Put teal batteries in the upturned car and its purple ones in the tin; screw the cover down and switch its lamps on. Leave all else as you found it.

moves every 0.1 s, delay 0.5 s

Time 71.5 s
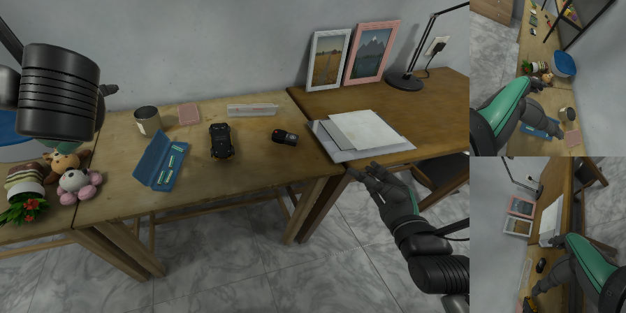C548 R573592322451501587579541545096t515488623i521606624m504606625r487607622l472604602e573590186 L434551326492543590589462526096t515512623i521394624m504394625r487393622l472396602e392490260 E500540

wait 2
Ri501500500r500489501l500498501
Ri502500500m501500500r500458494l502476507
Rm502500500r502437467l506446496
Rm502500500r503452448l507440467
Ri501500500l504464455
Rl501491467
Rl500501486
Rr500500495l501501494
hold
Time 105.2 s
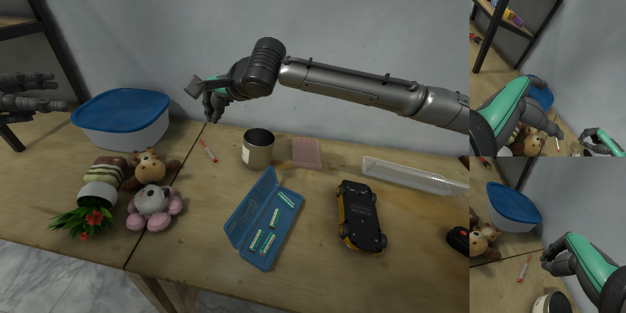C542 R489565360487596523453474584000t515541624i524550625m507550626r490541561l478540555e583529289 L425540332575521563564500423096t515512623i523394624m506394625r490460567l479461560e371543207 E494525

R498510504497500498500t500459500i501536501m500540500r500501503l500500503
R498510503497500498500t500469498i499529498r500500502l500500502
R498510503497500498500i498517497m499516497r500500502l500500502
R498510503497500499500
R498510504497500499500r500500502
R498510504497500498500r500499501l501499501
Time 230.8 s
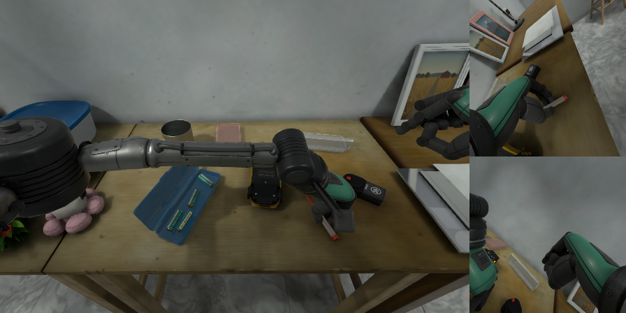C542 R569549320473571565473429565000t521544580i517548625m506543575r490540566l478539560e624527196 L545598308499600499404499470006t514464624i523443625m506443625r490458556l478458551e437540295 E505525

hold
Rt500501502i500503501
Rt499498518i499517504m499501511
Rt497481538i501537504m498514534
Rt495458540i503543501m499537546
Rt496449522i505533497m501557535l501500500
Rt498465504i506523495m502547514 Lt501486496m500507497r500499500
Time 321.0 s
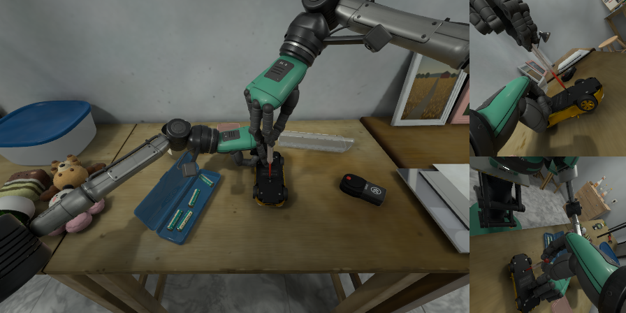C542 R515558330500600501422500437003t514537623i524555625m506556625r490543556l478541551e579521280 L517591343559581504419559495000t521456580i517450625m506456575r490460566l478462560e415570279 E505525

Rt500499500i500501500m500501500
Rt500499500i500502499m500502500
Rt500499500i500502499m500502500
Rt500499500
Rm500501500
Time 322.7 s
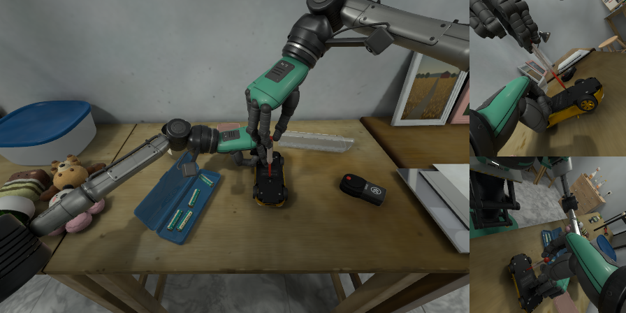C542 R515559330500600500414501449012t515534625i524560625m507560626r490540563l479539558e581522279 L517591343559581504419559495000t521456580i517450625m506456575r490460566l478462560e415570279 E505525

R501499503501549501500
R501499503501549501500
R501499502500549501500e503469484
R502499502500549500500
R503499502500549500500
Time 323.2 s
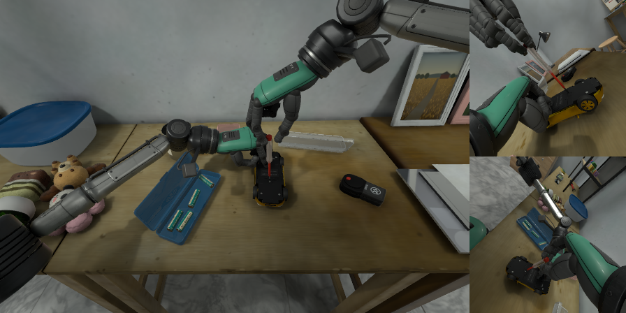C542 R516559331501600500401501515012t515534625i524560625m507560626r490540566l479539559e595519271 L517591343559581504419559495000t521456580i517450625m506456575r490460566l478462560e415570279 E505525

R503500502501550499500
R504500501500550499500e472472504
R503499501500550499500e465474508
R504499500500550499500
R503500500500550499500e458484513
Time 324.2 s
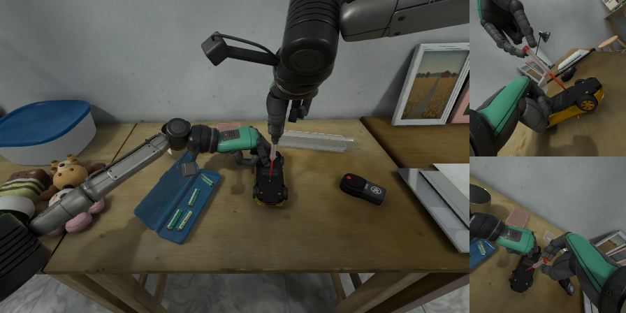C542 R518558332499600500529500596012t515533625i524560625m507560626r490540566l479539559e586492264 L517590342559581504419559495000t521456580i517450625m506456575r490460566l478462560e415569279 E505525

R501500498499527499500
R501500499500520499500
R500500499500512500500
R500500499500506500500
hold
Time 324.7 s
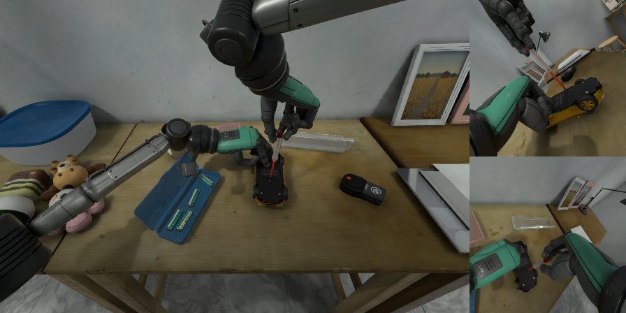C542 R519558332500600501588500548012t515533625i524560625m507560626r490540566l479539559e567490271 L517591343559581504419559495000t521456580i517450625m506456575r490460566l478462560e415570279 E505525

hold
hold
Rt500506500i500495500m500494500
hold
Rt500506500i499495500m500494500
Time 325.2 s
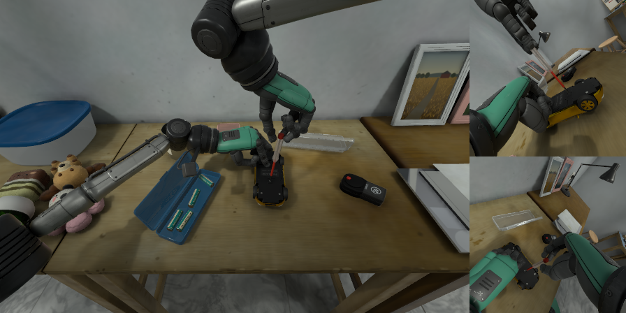C542 R520558331500600501597500524012t515533625i524560625m507560626r490540566l479539559e561492274 L517591342559581504419559495000t521456580i517450625m506456575r490460566l478462560e415570279 E505525

Rt500504498i499498499m500499499
Rt501509497i499497499m499497498r500500499l500500499
Rt501513495i499495498m499495497r500500497l500500497
Ri498493497l501500497
R500500500t501512496i498492497m500495497r500500497
R500501500r500500497l501501498
Rm500495498l500500498
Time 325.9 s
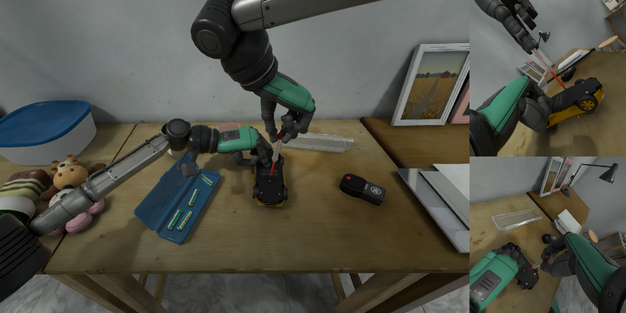C542 R520558331500600501597499524005t515536625i524557626m507556626r490540566l479539559e561492274 L517591343559581504419559495000t521456580i517450625m506456575r490460566l478462560e415570279 E505525

Rr500500497l500500498
Rl500500498
R500501501500497500500r500500497l500501498e500497498
R500501501500492500500
R500500501500484500500
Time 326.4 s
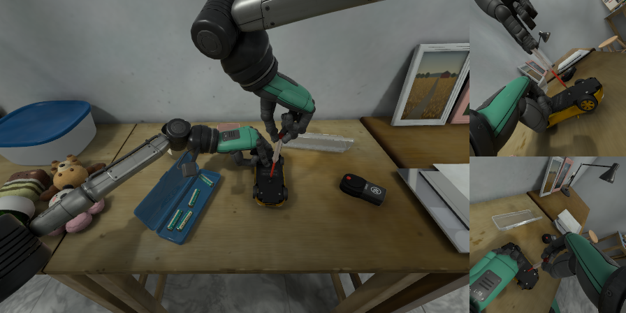C542 R520558331500600501597499524003t514538624i524557625m506555625r490540562l479540556e561492274 L517591343559581504419559495000t521456580i517450625m506456575r490460566l478462560e415570279 E505525

R500499501500478500500r499501499l500501499
R499499502499471500500
R499500502500464500500e527495490
R498500502500458500500r500501499
R498499501500454500500
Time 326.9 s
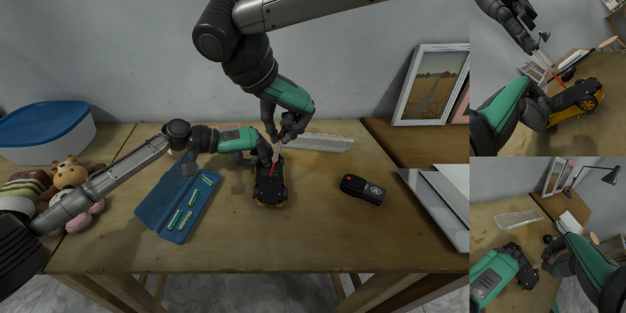C542 R519559331500600501596499529003t514538624i524557625m506555625r491540558l479541552e561492273 L517591343559581504419559495000t521456580i517450625m506456575r490460566l478462560e415570279 E505525

R498500501500452500500e541507487
R498500501500451501500t503511497r500501499l500500499
R497500501500451501500e540516487
R497500500500451501500
R497500500500451500500
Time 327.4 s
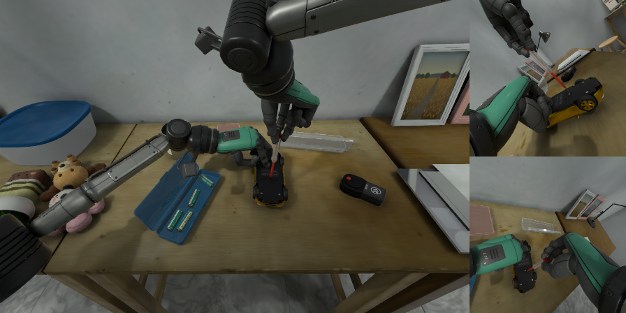C542 R519559332501600500567499574003t514538624i524557625m506555625r490541557l478541552e573490269 L517591343559581504419559495000t521456580i517450625m506456575r490460566l478462560e415570279 E505525

R497500500500451501500e525526496
R498500500500451501500
R498500499500451501500
R498500498499451501500 Li500498500
R498500498499451501500e495528516
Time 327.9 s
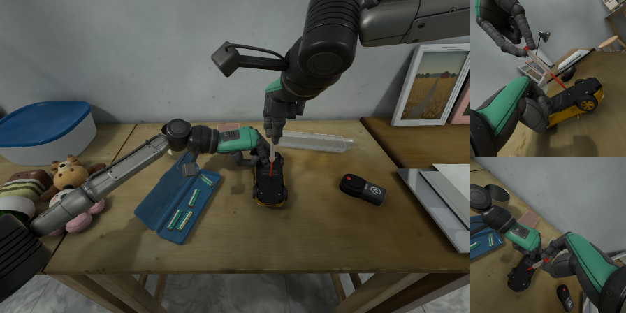C542 R517559333501600500489500599003t515538625i524557625m506555625r490542556l478542551e592496263 L517591343559581504419559495000t521456580i517450625m506456575r490460566l478462560e415570279 E505525

R499500498499450501500
R499500497499450500500
R499500497499452500500e473516523
R499500497499455500500
R500500497499460500500
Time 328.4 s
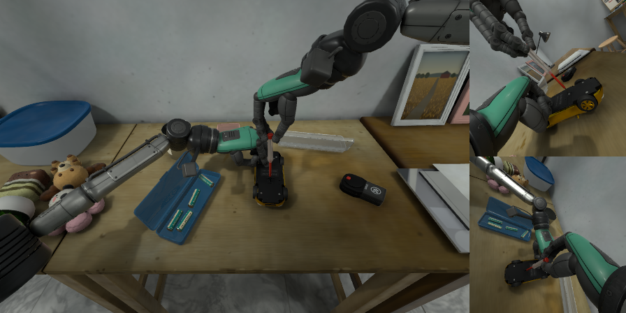C542 R516558332501600501418501557003t515538625i524557625m506555625r490542556l478542551e600510264 L517591343558581504419559495000t521456580i517450625m506456575r490460566l478462560e415570279 E505525

R500501497498465500500e470503515 Li499497500
R500500498499472500500
R500499498499480499500
R500500498499487499500 Li499497500
hold
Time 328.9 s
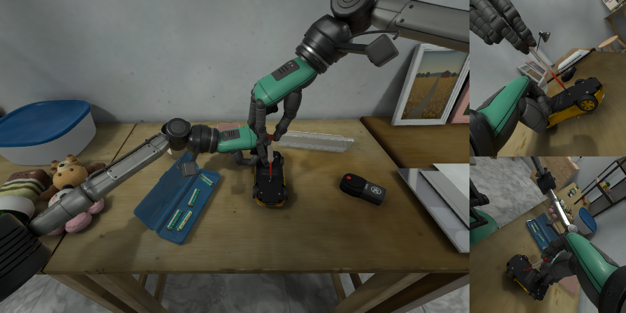C542 R516558331501600502403501478003t515538625i524557625m506555625r490542556l478542551e590520274 L517590342558581504419559495000t521456580i517450625m506456575r490460566l478462560e415569279 E505525

hold
R500500500
hold
hold
hold
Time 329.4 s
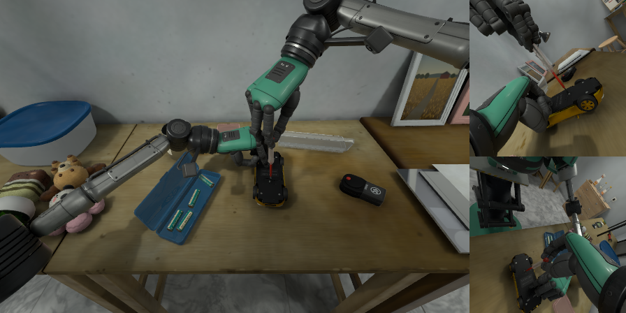C542 R516559330500600501422500438003t515538625i524557625m506555625r490542556l478542551e579521280 L517591343559581504419559495000t521456580i517450625m506456575r490460566l478462560e415570279 E505525

hold
R500498500
R500496500500501500500
R501495501500506501500
R502496501500513501500
R503498501500521501500
R504500502499528502500e528499487
R505500502499536502500e536495479
R506500500500543503500
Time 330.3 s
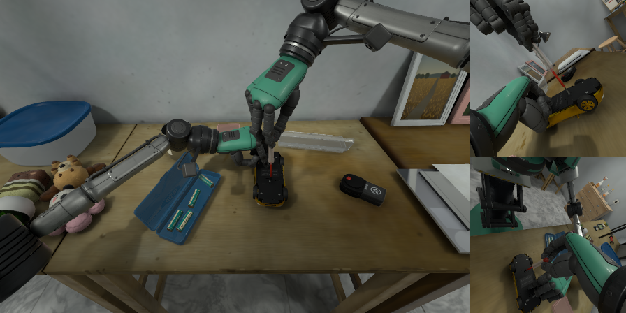C542 R516558329500600500422500437003t515538625i524557625m506555625r490542556l478542551e578521280 L517591343559581504419559495000t521456580i517450625m506456575r490460566l478462560e415570279 E505525

R506499498501549503500
R506500496501552504500e539488465
R504499495502551504500e529478467
R503499494502548503500e519470469
R501499493502545502500
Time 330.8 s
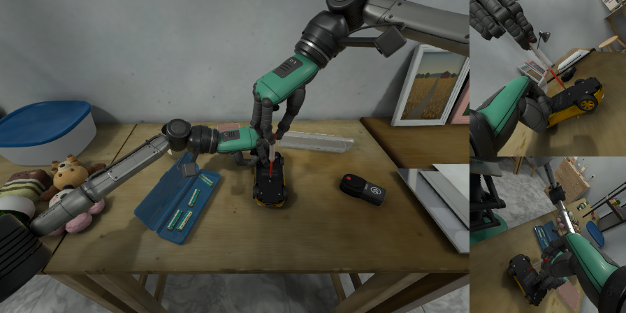C542 R517557330499600500404498472003t515538625i524557625m506555625r490542556l478542551e590520275 L517591343559581504419559495000t521456580i517450625m506456575r490460566l478462560e415570279 E505525

R500500493502543502500
R499501494503542502500e490469491
R497500495502545500500e480466500
R496500496501548499500e467466510
R495499497500551499500e455468518
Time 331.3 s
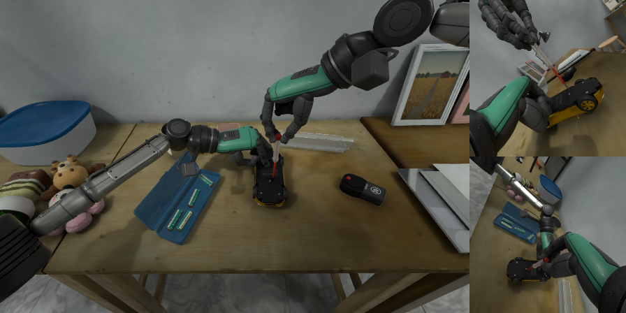C542 R520557329495600505416494554003t515538625i524557625m506555625r490542556l478542551e606512259 L517591343559581504419559495000t521456580i517450625m506456575r490460566l478462560e415570279 E505525

R495500498500553499500t502512496r500501500e445472522
R494499500500555499500e438478524
R493499501500555499500e435486524
R493500501500553499500e438495522
R494500501500550499500e444503520
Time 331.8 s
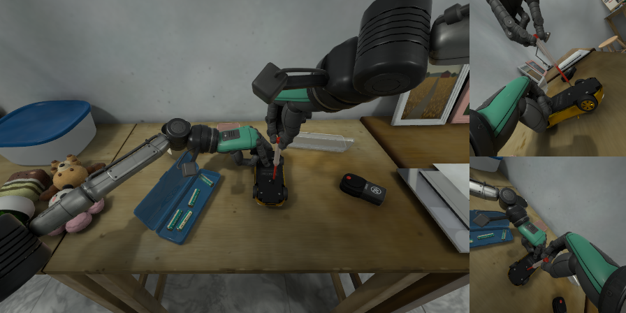C542 R519557326499600510478490597003t515538625i524557625m506555625r490542556l478542551e599496256 L517591343558581504419559495000t521456580i517450625m506456575r490460566l478462560e415569279 E505525

R495501501499543499500e453508517
R496500502499536499500e463510513
R497501501499527499500e473510510
R498501501499520499500
R499500501500512500500
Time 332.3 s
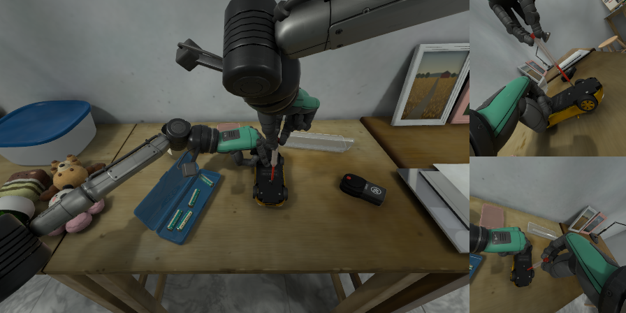C542 R517557326506600508564490576003t515538625i524557625m506555625r490543556l478542551e572487267 L517591342559581504419559495000t521456580i517450625m506456575r490460566l478462560e415569279 E505525

hold
hold
R502499502501500501500
R504498503503500501500
R504498505503501501500
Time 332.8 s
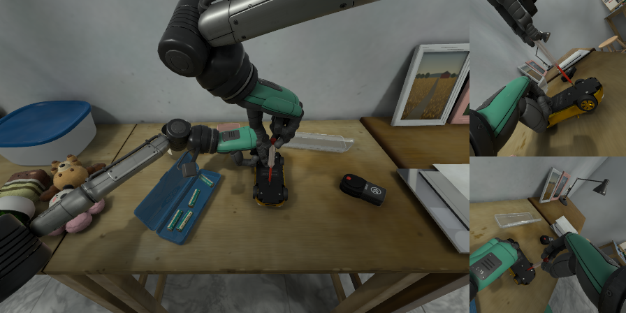C542 R515557326510599502595490528003t515538625i524557625m506555625r490543556l478542551e555491273 L517591343559581504419559495000t521456580i517450625m506456575r490460566l478462560e415570279 E505525

R503499506502503501500
R502500507501504501500
R502500506501504500500
R501500504
hold
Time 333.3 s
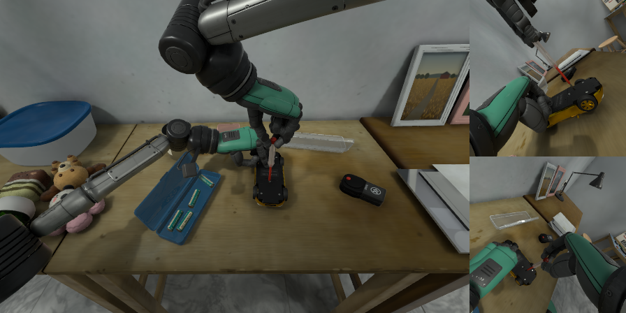C542 R515557327509600503597490524003t515538625i524557625m506555625r490543556l478542551e555492274 L517591343559581504419559495000t521456580i517449625m506456575r490460566l478462560e415570279 E505525

hold
hold
R500500501500505500500
R501501501500510500500
R500501501499512500500
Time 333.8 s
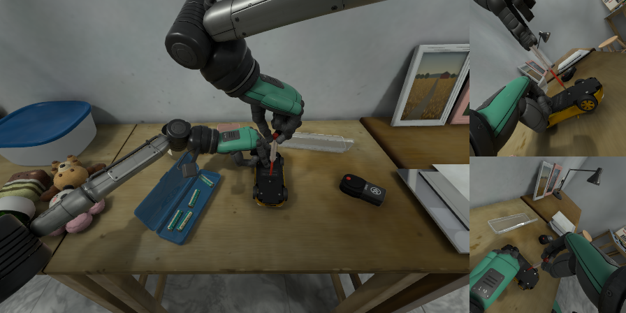C542 R517557330509599505598490518003t515538625i524557625m506555625r490543556l478542551e554493274 L517591343559581504419559495000t521456580i517450625m506456575r490460566l478462560e415570279 E505525

R500501501500511500500
R500500501500508501500
hold
Li500498500
R500500500
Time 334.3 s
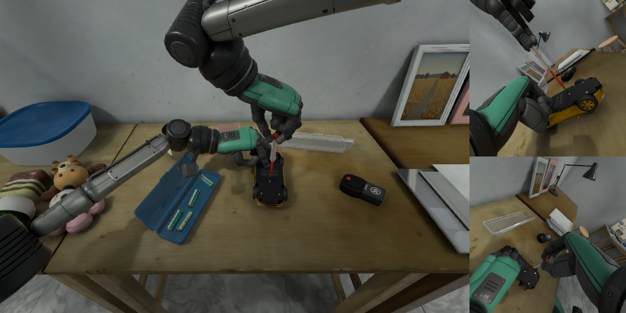C542 R517558330509599504599490510003t515538625i524557625m506555625r490543556l478542551e553494275 L517591343559581504419559495000t521456580i517450625m506456575r490460566l478462560e415570279 E505525

hold
hold
hold
R500501500 Li499498500
hold
R500502500
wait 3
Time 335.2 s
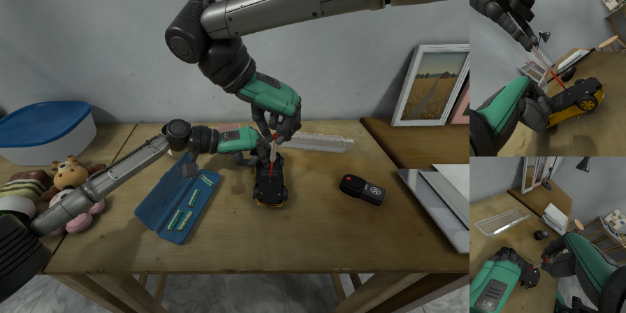C542 R517558330509600503600491501003t515538625i524557625m506555625r490543556l478542551e551496276 L517591343559581504419559495000t521456580i517450625m506456575r490460566l478462560e415570279 E505525

R502502504497500501500
R503502507495500502500
R503502506496502502500
R501502503498503501500
R500502500499503500500
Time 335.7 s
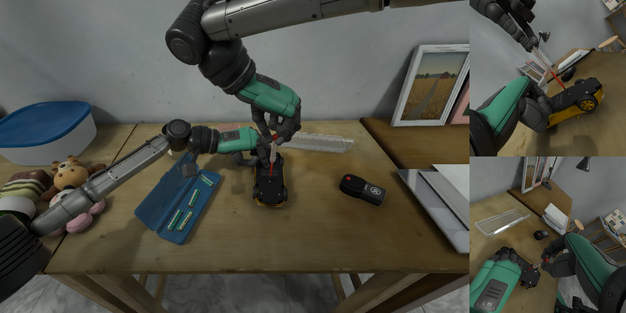C542 R517558330509600503600491501003t515538625i524557625m506555625r490543556l478542551e551496277 L517591343559581504419559495000t521456580i517450625m506456575r490460566l478462560e415570280 E505525

R499502499501501499500e496498499
R497502493505500497500e498492495
R495502488509499496500 Li499497500
R496502489508496497500
R498502495504494498500
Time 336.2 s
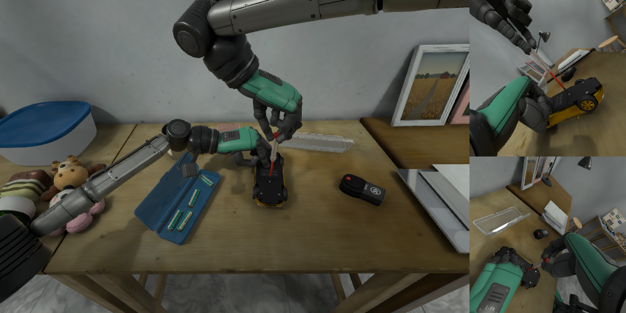C542 R517558332507600498600493499003t515539625i524557625m506555625r490543556l478542551e551498278 L517591343559581504419559495000t521456580i517450625m506456575r490460566l478462560e415570280 E505525

R500502499500495499500
R501502502498498500500
R504501508494499503500
R506501513491500505500
R506502511492502504500
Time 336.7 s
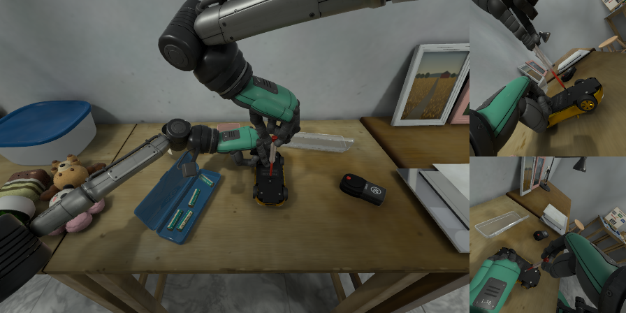C542 R516558329511599508599489501003t515539625i524557625m506555625r490543556l478542551e550494276 L517591343559581504419559495000t521456580i517449625m506456575r490460566l478462560e415570280 E505525

R502502505497504501500
R498502497502503499500m500496498
R497502494505501498500
R498502495
R500502498
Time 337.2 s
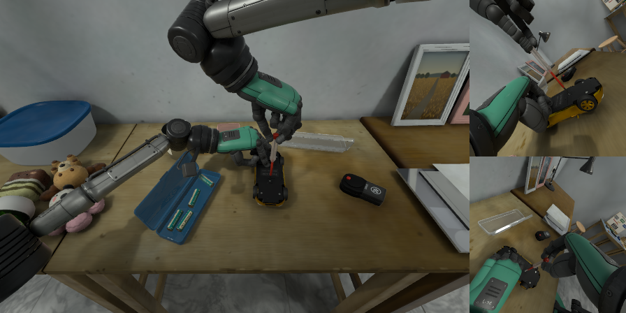C542 R517558332507600500600493505003t515539625i524557625m506555625r490543556l478542551e552495276 L517591343559581504419559495000t521456580i517450625m506456575r490460566l478462560e415570280 E505525

hold
hold
R502502504496500501500
R504502508493501502500
R503502508494504502500
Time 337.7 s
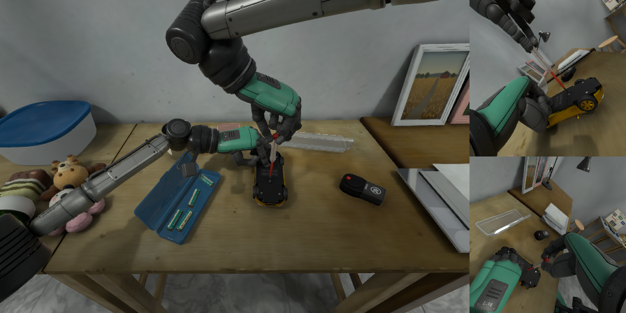C542 R517558331509600503600491501003t515539625i524557625m506555625r490543556l478542551e551496276 L517591343558581504419559495000t521456580i517450625m506456575r490460566l478462560e415570280 E505525

R501502504498507501500
Li500498500
R500502499501503499500
R496502491507501497500
R493502484512499494500
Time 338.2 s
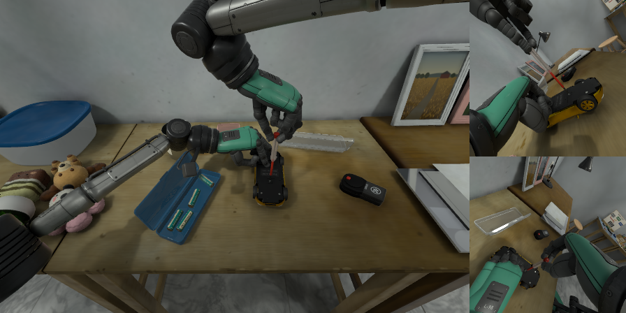C542 R518558332507600497600493501003t515539625i524557625m506556625r490543556l478542551e551497277 L517591343558581504419559495000t521456580i517449625m506456575r490460566l478462560e415570280 E505525

R494502485510492495500
R498502493504486497500
R500502499500489499500 Li499498500
R501501502498495501500 Li499498500
R504501510493499504500
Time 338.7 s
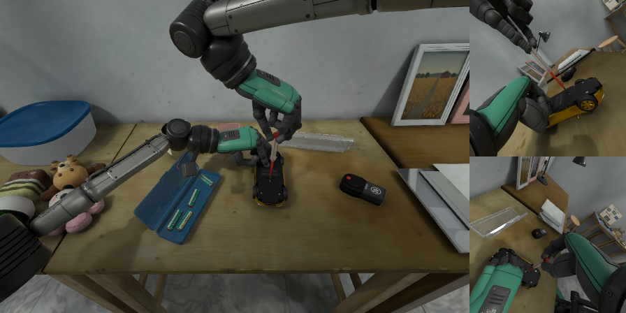C542 R517558331509600502599491494003t514539624i524557625m506556625r490543556l478542551e549498277 L517591342559581504419559495000t521456580i517450625m506456575r490460566l478462560e415570279 E505525

R507501517488501506500 Li499497500
R507501514489504504500
R503501506495507501500
R498501496502506498500
R496501492507503497500
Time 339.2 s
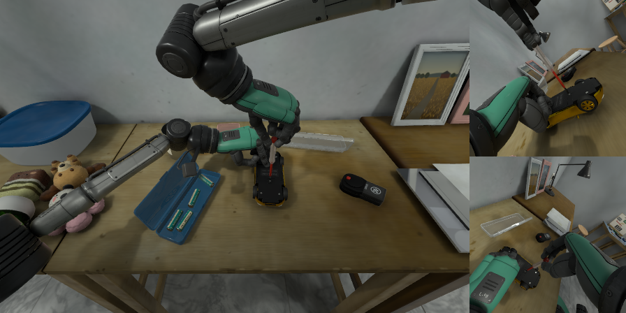C542 R516558329511599509599488508003t515539624i524557625m506556625r490543556l478542551e552494275 L517591343559581504419559495000t521456580i517450625m506456575r490460566l478462560e415570280 E505525

R497501493
hold
R500501500500500500500
hold
hold
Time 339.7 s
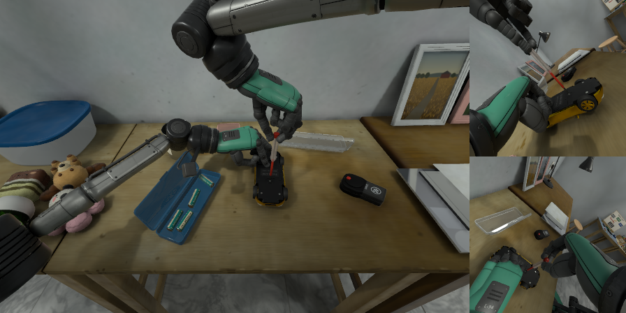C542 R517558331508600499600492501003t515539624i524557625m506556625r490543556l478542551e551498277 L517591342559581504419559495000t521456580i517450625m506456575r490460566l478462560e415570279 E505525

hold
R501501500500495500500
R501501500500489500500
R501501499500483500500
R501501499500477500500e517489493
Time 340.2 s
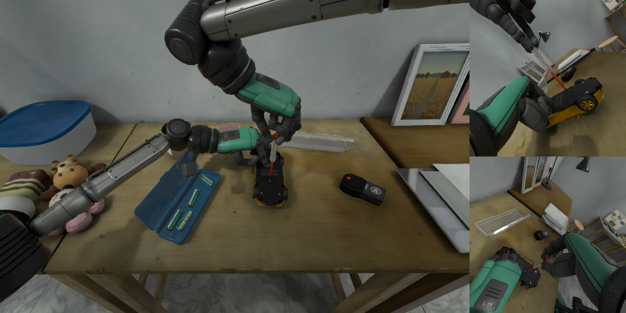C542 R517558330509600503600491501003t515539624i524557625m506556625r490543556l478542551e551496277 L517591343559581504419559495000t521456580i517450625m506456575r490460566l478462560e415570279 E505525

R501501500499470501500
R502501500499465501500
R502501500499461501500e536490487
R502501500500458500500
R502501500500456500500
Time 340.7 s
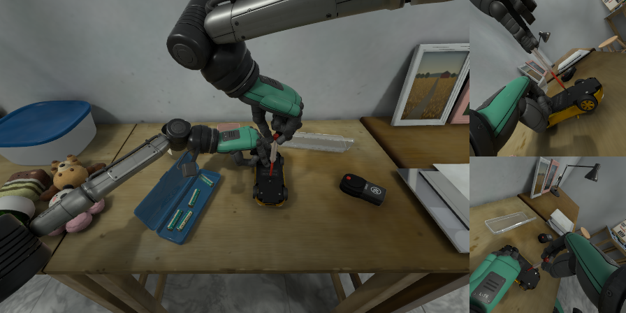C542 R517558330509599505598491518003t515539624i524557625m506556625r490543556l478542551e554495276 L517591343559581504419559495000t521456580i517450625m506456575r490460566l478462560e415570280 E505525

R501501500500455501500e547504484
R502501501499455501500
R502501501499456500500
R501501501499456500500e542517484
R501501501500456500500
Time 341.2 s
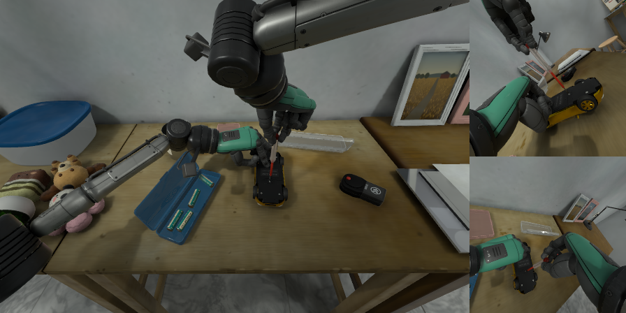C542 R517558330504600508567491574003t515539625i524557625m506556625r490543556l478542551e570490270 L517591343559581504419559495000t521456580i517450625m506456575r490460566l478462560e415570280 E505525

R501501502500456501500i498491497m500497499
R501501502499456501500
R500501503499456500500e518525498
R500501503499456500500
R500501502499456500500
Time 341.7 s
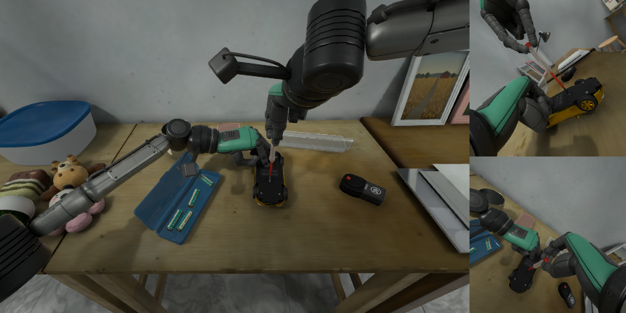C542 R517558330498600507497493600003t515539625i524557625m506556625r490543556l478542551e592495262 L517591343559581504419559495000t521456580i517450625m506456575r490460566l478462560e415570279 E505525

R500501502499456501500
R499501502499455501500e489525520
R499501501499455500500
R498501500499455499500 Li499497500
R498501499499456500500
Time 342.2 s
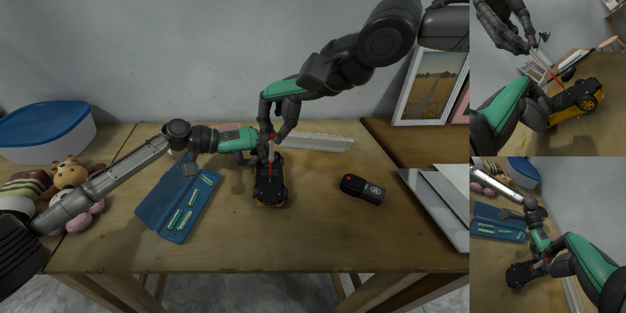C542 R517558331495600503428495570003t515539625i524557626m506556625r490543556l478542551e603506260 L517591343559581504419559495000t521456580i517450625m506456575r490460566l478462560e415570280 E505525

R498501499499458500500e465509525
R499501499499461499500
R499501499499467499500
R499501499499472499500
R500501499500479499500
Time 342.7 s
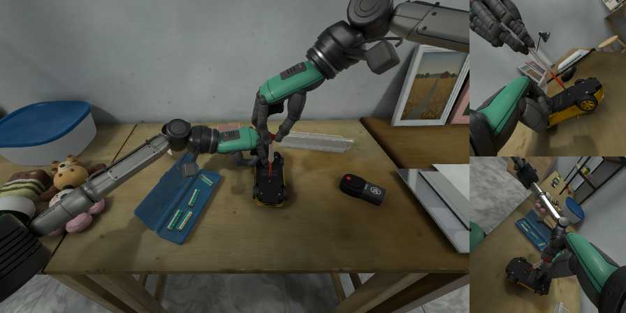C542 R517558331496600498400496500003t515539625i524557626m506556625r490543556l478542551e597519270 L517591343558581504419559495000t521456580i517450625m506456575r490460566l478462560e415570280 E505525

R500501500500485499500
R500501500499492499500
R500501500
hold
R501501500500500500500
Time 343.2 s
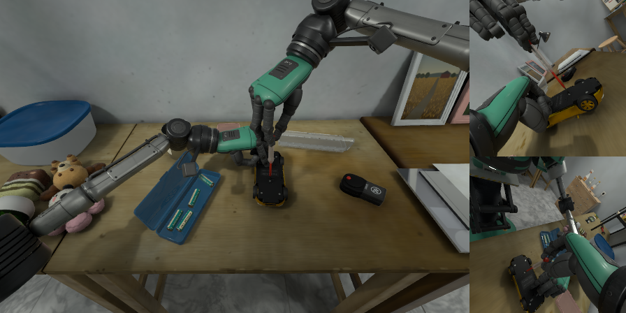C542 R516558330498600496417496444003t515539624i524557626m506556626r490543556l478542551e581522280 L517591342558581504419559495000t521456580i517450625m506456575r490460566l478462560e415569279 E505525

Re501496499
hold
hold
Li499497500
hold
